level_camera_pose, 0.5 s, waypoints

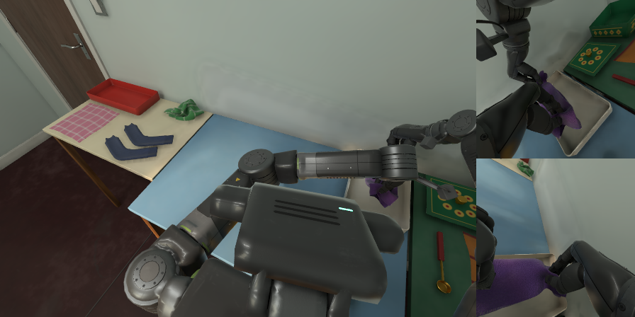R 477 574 514, -2 100 4, -42 -4 91, 4, tips 19 29 125, 21 49 125, 5 48 126, -12 47 122, -27 49 109. L 405 575 380, 2 100 2, -71 3 -70, 4, tips 11 -33 125, 23 -50 125, 4 -54 127, -13 -49 123, -27 -49 109. Base. Camera 725, -4 74 67, 100 5 0
R619644378498600504458496591004t500500500i500500500m500500500r500500500l500500500 L601644345502600502429503430004t500500500i500500500m500500500r500500500l500500500 B500500500

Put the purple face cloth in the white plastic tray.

R623660380498600504457496590000t499528490i499486494m500493496r499500500 L606660346503600503430504428000t507473490i497512495m500510495r500502499
